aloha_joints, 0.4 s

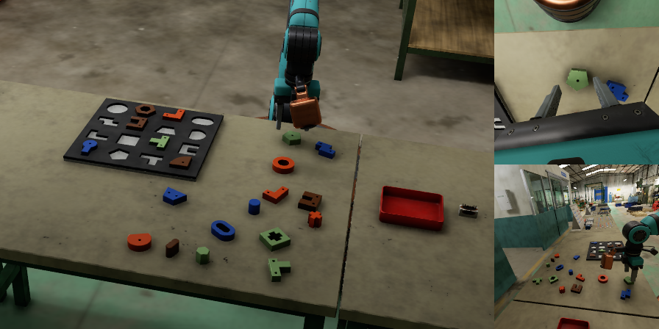R joints 1 -11 120 0 71 -5, 525 -8 49, 0 -1 -100, -7 100 -1, 61. Camera 2238 -70 1040, -84 -2 -55, -7 100 6
[0.015, -0.194, 2.101, -0.006, 1.232, -0.087, 0.56]

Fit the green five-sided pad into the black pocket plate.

[0.018, -0.193, 2.107, -0.001, 1.224, -0.092, 0.56]
